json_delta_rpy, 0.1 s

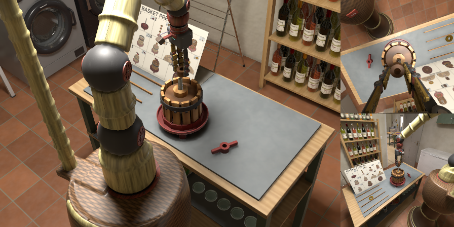R 540 95 310, -1 -1 -100, 46 89 -1, 40. Base. Camera -533 -540 1315, 59 39 -71, 49 -87 -7

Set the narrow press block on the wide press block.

{"arm": {"position": {"x": 0.3, "y": 0.5, "z": -2.7}, "grip": 0.24}}
